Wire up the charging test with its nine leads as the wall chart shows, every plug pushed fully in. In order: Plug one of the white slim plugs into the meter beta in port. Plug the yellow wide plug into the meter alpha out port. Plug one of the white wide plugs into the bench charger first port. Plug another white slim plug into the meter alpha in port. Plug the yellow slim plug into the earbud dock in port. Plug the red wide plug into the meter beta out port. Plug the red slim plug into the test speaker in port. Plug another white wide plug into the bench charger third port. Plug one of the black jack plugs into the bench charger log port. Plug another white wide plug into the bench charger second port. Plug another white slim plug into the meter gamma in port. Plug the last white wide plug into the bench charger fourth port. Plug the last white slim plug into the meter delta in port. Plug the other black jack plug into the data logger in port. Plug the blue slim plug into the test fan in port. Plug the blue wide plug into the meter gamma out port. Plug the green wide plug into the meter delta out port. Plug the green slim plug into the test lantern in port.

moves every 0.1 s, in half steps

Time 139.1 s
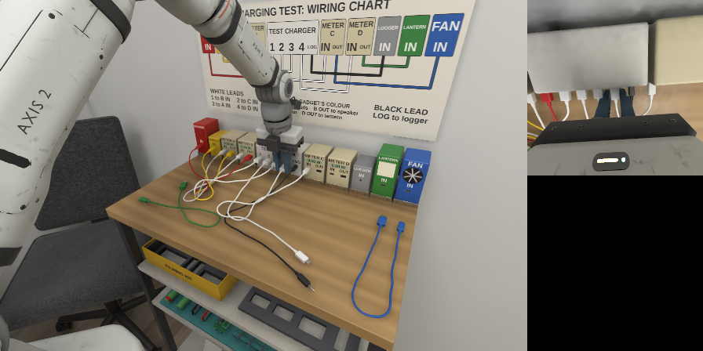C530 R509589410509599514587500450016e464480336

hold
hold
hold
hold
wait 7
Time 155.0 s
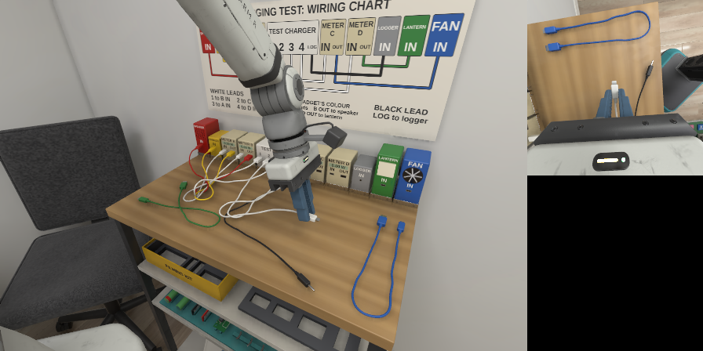C530 R517580349522597487451500413012e458460308

R532500567500420500500
R532500570502420499500
R532500570502420499500
R530500568500420500500
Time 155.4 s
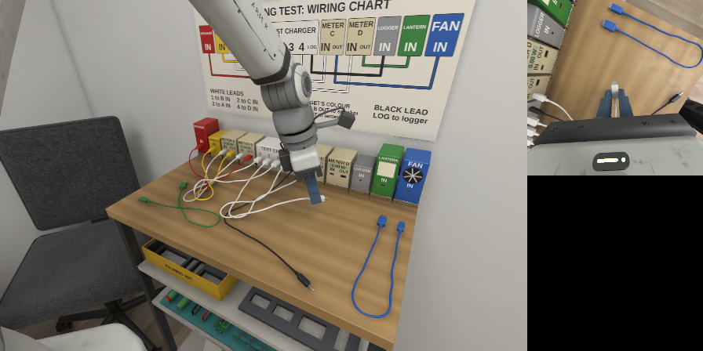C530 R523580363526597501505500400012e461462311

R528500568500420500500
R528500568502420499500
R528498568502420499500
R527502566502422499500
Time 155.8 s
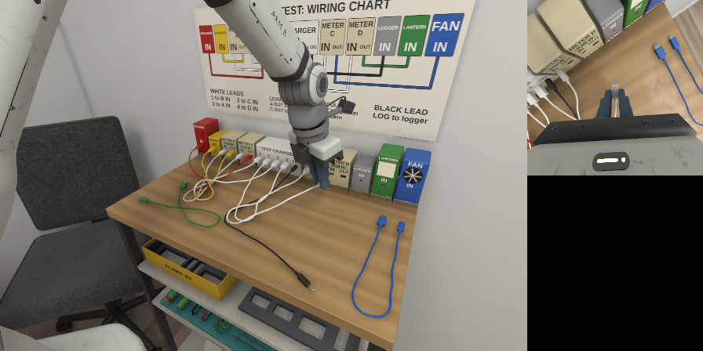C530 R529580377521597515557500418012e466467316

R526510561500432500500
R523518556500444500500
R521526546500462500500
R517532534502478499500
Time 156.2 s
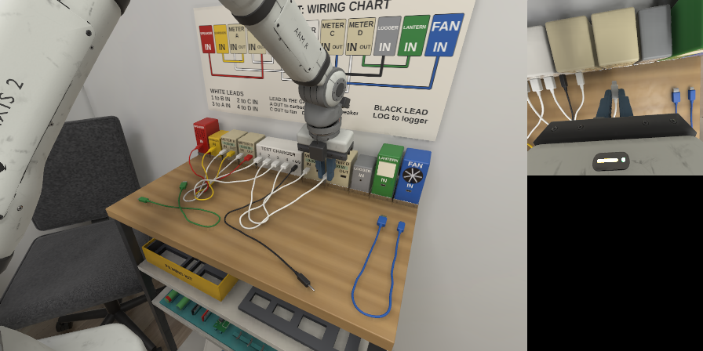C530 R533583387514597521583500445012e473474322

R512526523
R506518513
R501508506500500500500
hold
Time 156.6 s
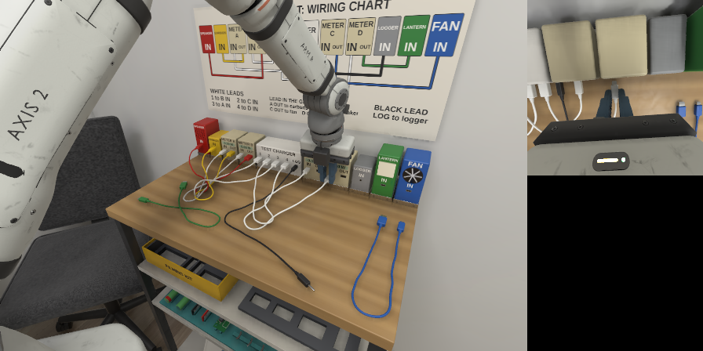C530 R535588392513597523587500450012e475477325

hold
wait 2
R503498501
R504496502
R506496506
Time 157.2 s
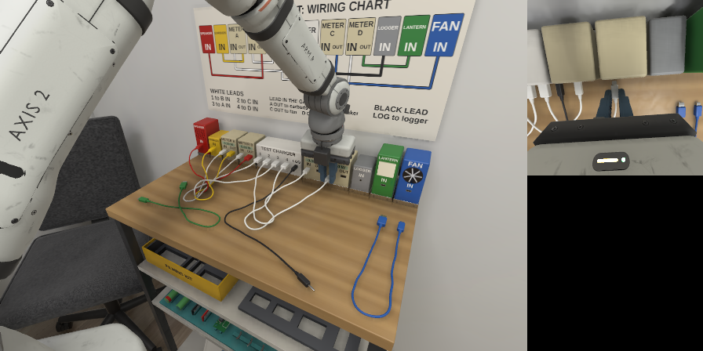C530 R536588392513597523587500450012e476477325

R505496509
R505498509
R505500509
R505498509
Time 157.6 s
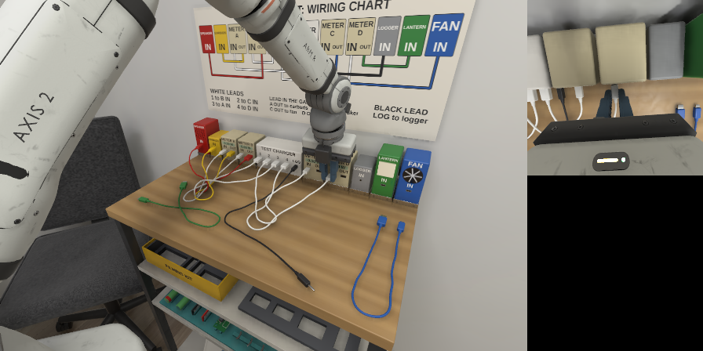C530 R537587393512597522587500450012e476478325

R506498510
R508498514
R509500515
R509500515
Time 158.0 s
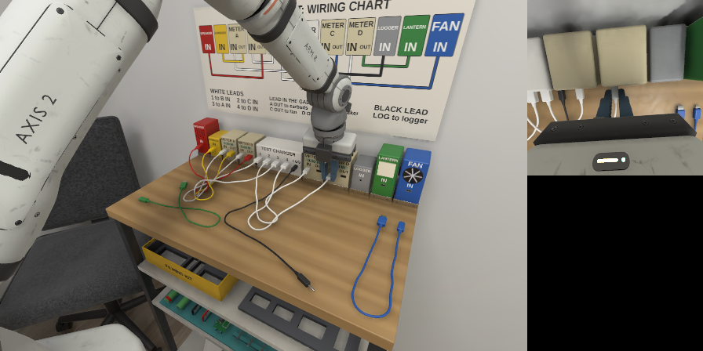C530 R537587394512597521587500450012e477479326

hold
R504500507
R502500503
R500498500
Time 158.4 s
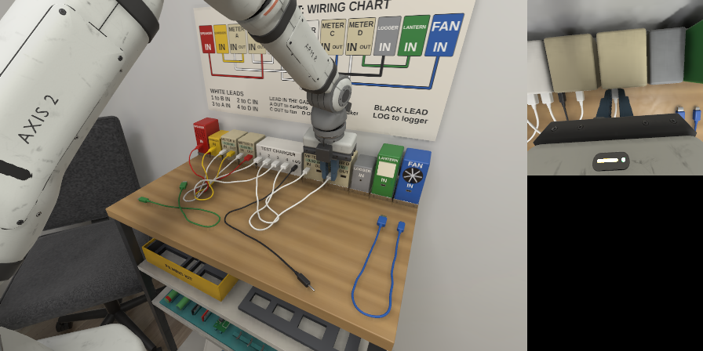C530 R537587394512597522587500450012e477479326

hold
R499498498
hold
hold
R499498498500500500510
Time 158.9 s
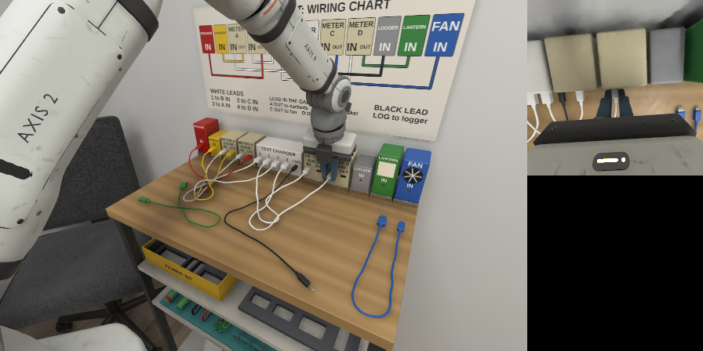C530 R537587394513597522587500450012e476479326

R499498498500500500504
hold
hold
hold
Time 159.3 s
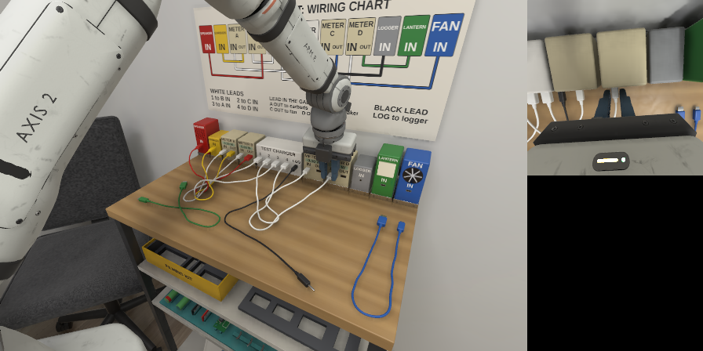C530 R537587394513597522586500450016e476479326

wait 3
R498488497
R495476491
R493464485500502500500
R492464479500506500514
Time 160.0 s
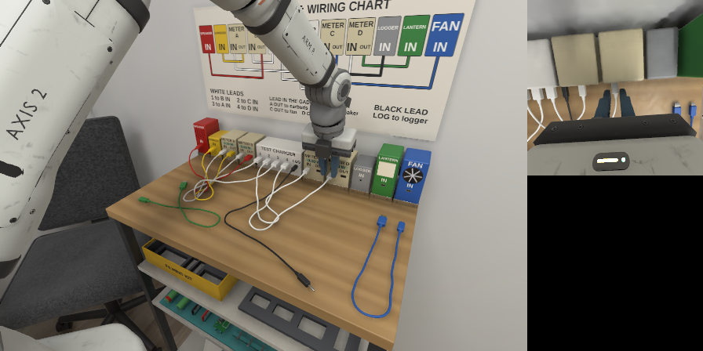C530 R536583393513597522586500449016e474476324

R488476470500518500500
R486490459500532500500
R480498442500550500500
R476500423500564500500
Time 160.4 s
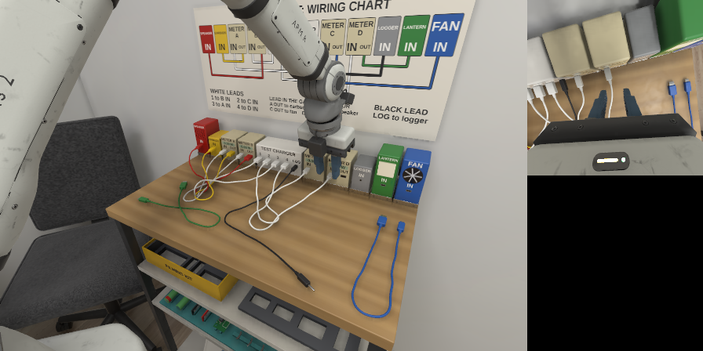C530 R534580384518597519574500432030e470470319

R471498412500574500500
R471498407500578500500
R471498407498578501500
R470498406498578501500
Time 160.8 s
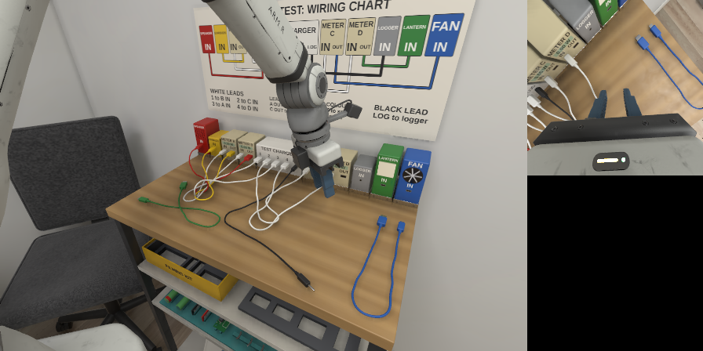C530 R528580366525596508530500404030e463463311

R468500407498578501500
R468500407500580500500
R467500405500580500500
R467498405500580500500
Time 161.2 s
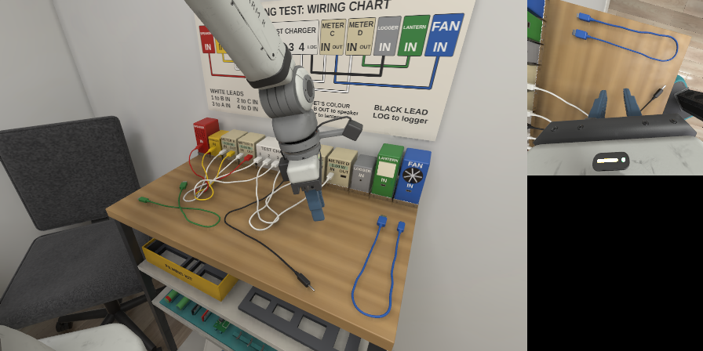C530 R521580347525597494475501403030e458459305

R466498408498578501500
R467500412498576501500
R470502422498566501500
R475506438500552500500
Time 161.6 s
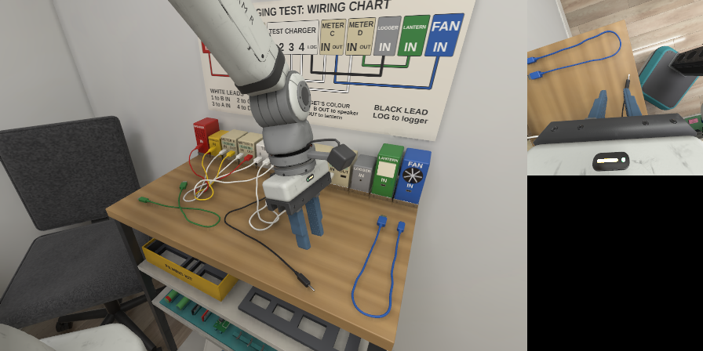C530 R514580329519597482430500429030e455456299

R485516460500534500500
R492526479498520501500
R497526492
R499520498
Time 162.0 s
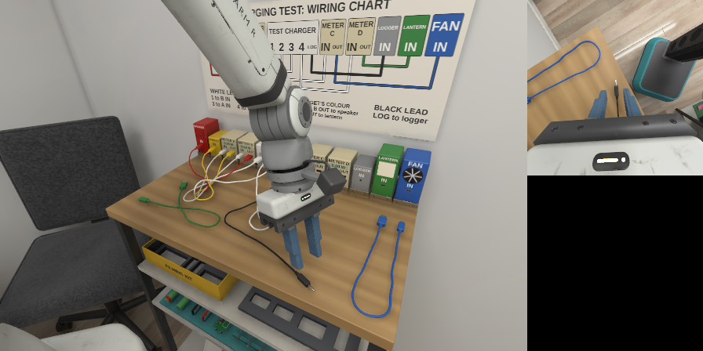C530 R512584323515597479419500442030e457456299

hold
hold
R500500500
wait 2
R498514501
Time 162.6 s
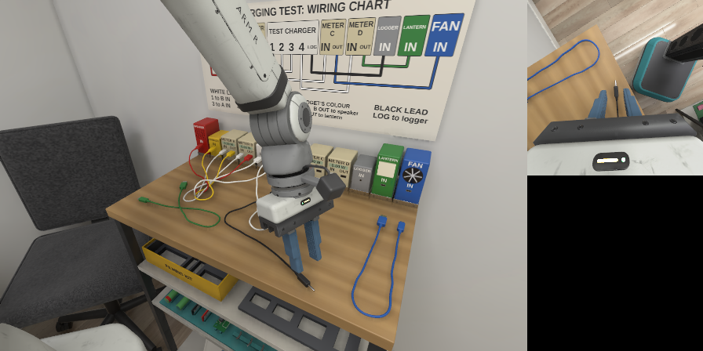C530 R512585323515597479419500441030e458457299

R495528503500502500500
R494538506
R494536506500502500500
R493532504
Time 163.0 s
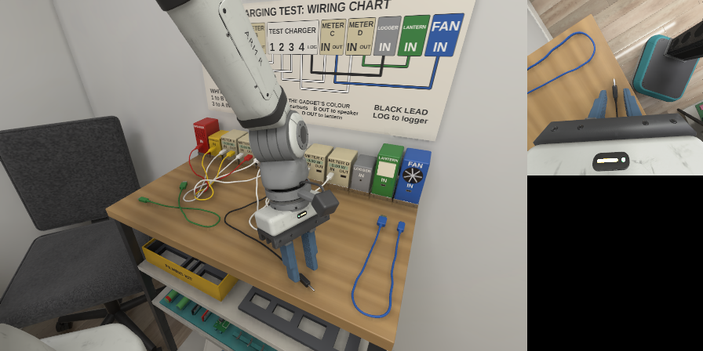C530 R511593324515597478418500443030e462459303

R495526503
R498520501
R500514500
R500510500
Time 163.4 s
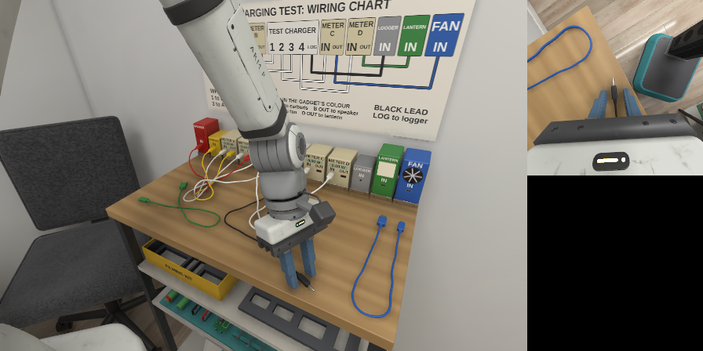C530 R511596325515597478418500443030e464461306

R500506500
hold
hold
R501504502500500500470
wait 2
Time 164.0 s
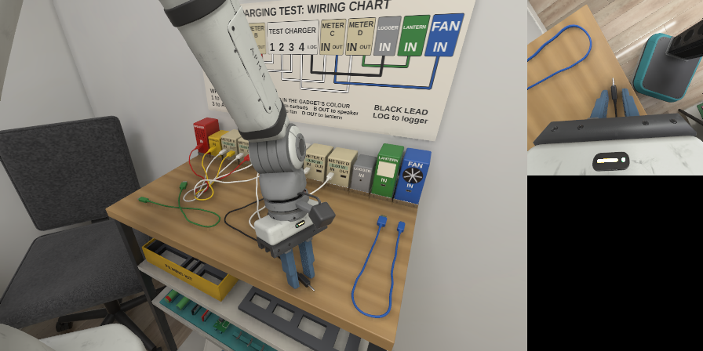C530 R511597325515597478418500443021e465462306

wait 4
R500502500
hold
hold
R500490500
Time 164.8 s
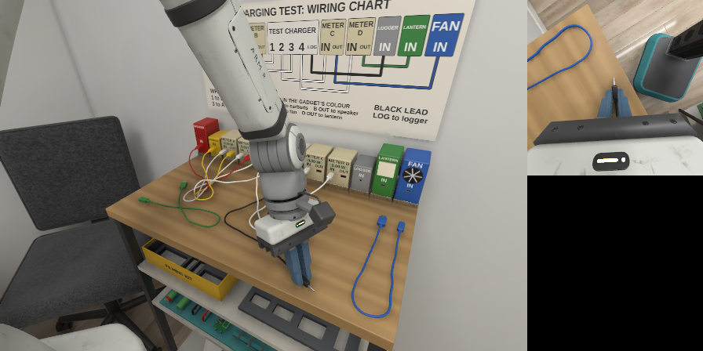C530 R511597325515597478418500443009e465462306

R500476500
R500450500
R501430502
R507430507500492500500
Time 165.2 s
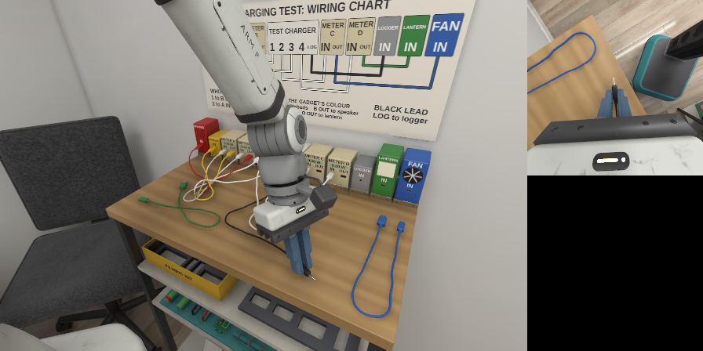C530 R511588325515597479418500443009e459458301

R512446516500480500500
R523470530500464500500
R535486544500452500500
R544498555500438500500
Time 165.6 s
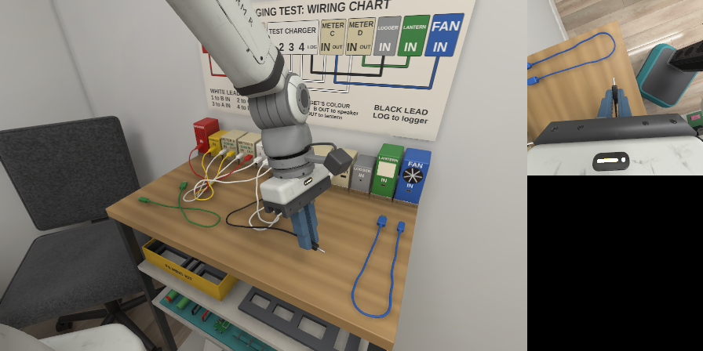C530 R515580331519597482433500426009e456456300

R549500564500430500500
R550500566502426499500
R550500566502426499500
R550500566502426499500
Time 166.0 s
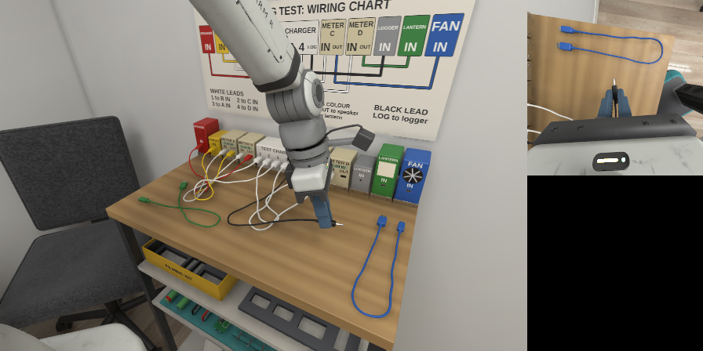C530 R525581344525597494477500403009e460459304

R548500567500426500500
R547500568500426500500
R547498568502426499500
R546498566502426499500
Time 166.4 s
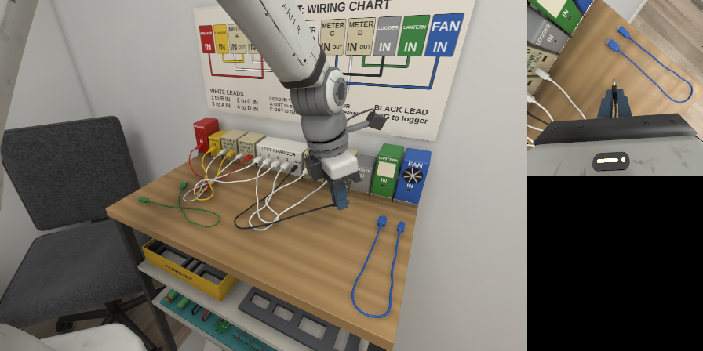C530 R535580358525597507529500404009e467463308

R546500566501426497500
R544502564499426498500
R542504564500428500500
R539512558500440500500
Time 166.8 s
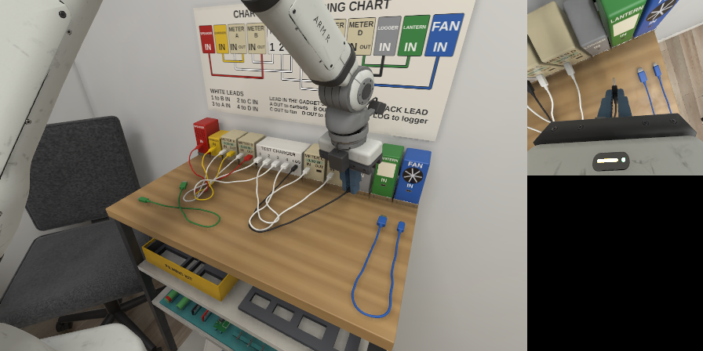C530 R544581371518597518572500431009e475470313

R534520552502454499500
R525528541502470499500
R518530529502484499500
R510524520
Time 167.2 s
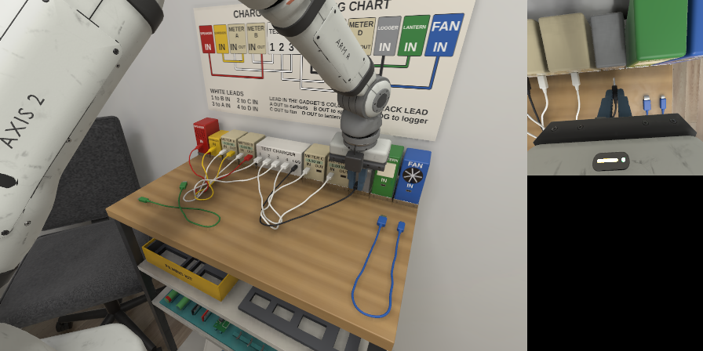C530 R549585379513597522586500449009e482478318

R505516511
R502506503500500500500
hold
hold
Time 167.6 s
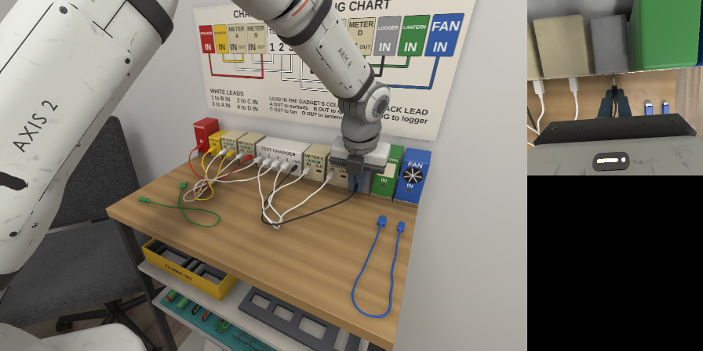C530 R550588381513596523587500450009e483479320

R500500500
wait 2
R501498502
R503496505
R505496509
R506496510
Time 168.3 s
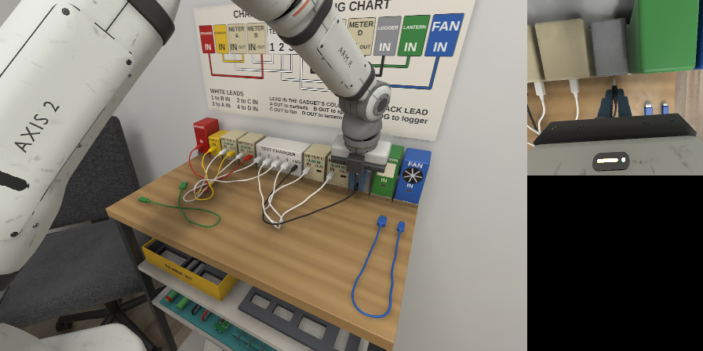C530 R551588382513596523587500450009e483480320

R506498510
R505498509
R506500510
R506498510
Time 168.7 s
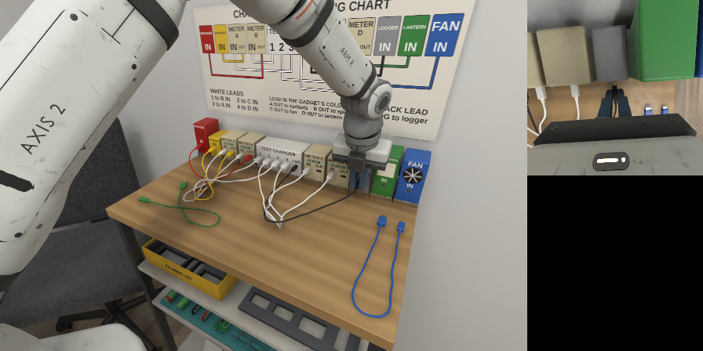C530 R552587383513597522587500450009e484481321

R508498514
R508500514
R508500514
R511500517
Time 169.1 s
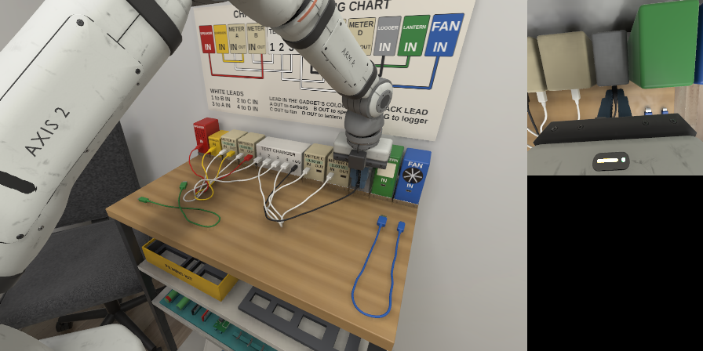C530 R552587384512597522587500450009e484482322

R511500517
hold
R505500509
R503500505
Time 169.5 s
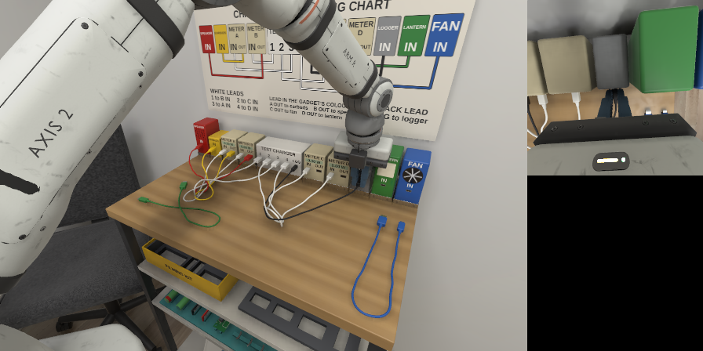C530 R553587385512597522587500450009e485483322

R501500502
R500500500
hold
hold
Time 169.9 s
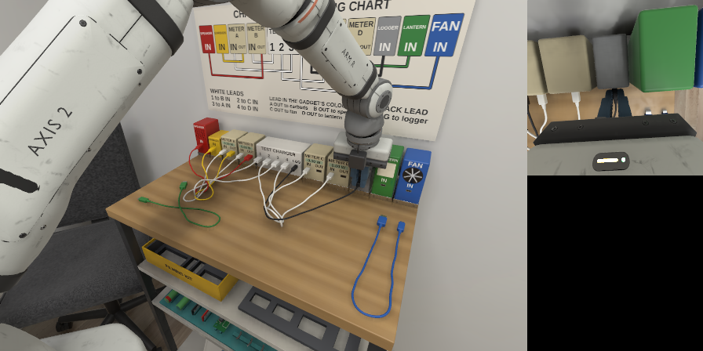C530 R553588385513597523587500450009e484482322

R500498500500500500510
R500498500500500500504
hold
R500500500
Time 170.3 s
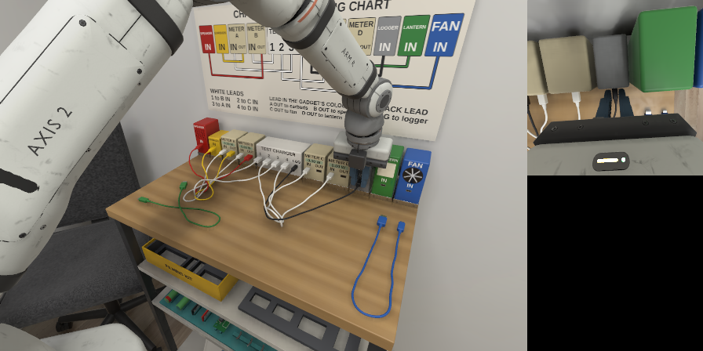C530 R553587385513597523587500450013e484482322

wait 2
R498490497
R495478491
R494464487
R496464482500500500517
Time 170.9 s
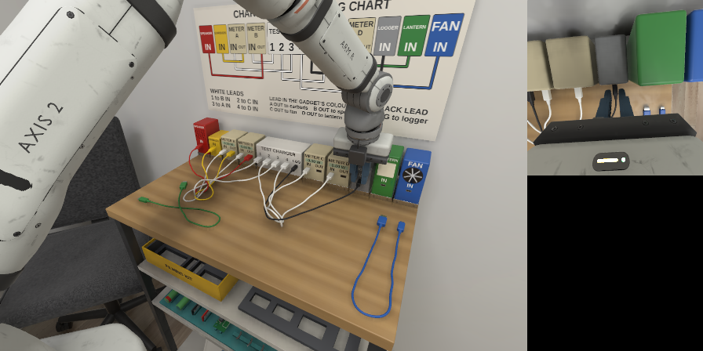C530 R552584384513596523587500450013e483480320

R505474474
R516488462500502500500
R532496445500504500500
R540498428500504500500
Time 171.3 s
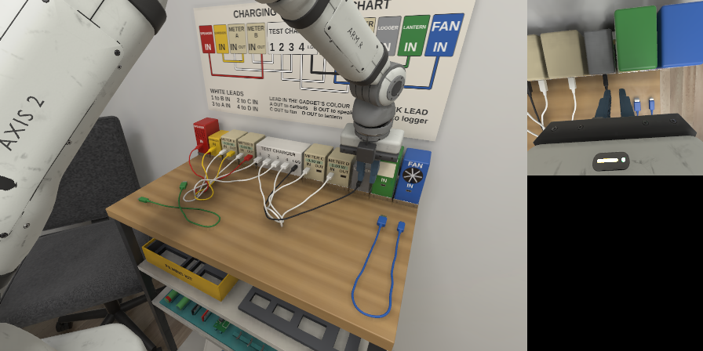C530 R555580377514596523586500449019e483477316

R547498417500506500500
R551500415498506501500
R544504426498504501500
R532508442500504500500
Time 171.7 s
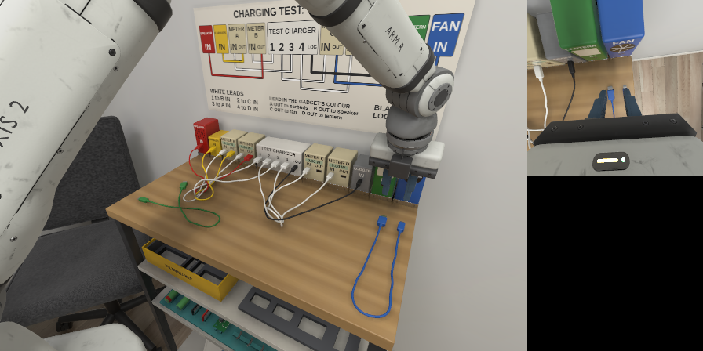C530 R565580360514597522584500446030e487476308

R518518465
R510526482
R503526493
R501516497
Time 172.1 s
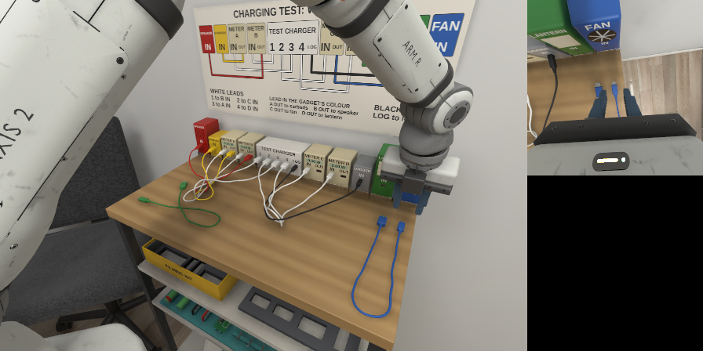C530 R567585355514597522583500445030e490478307

R500506500
hold
hold
R500500500
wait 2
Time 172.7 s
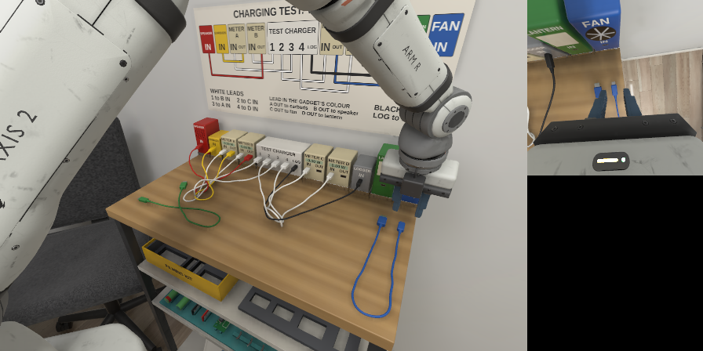C530 R567585355514596522583500445030e490478307

R497514499500498500493
R497528499500496500500
R494538499500494500500
R494536499500494500500
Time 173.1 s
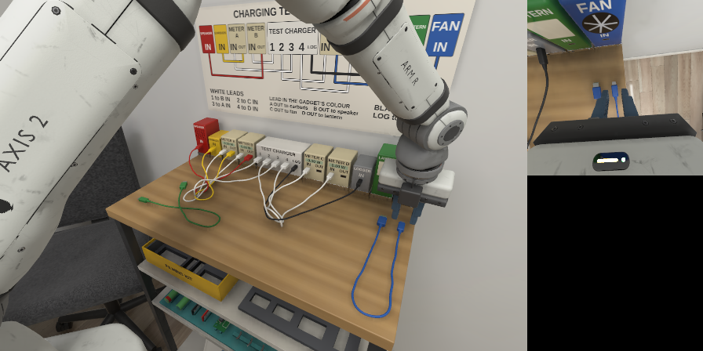C530 R567591355514596522585500447023e491480308

R496532498
R497528499500498500500
R500520500
R500514500
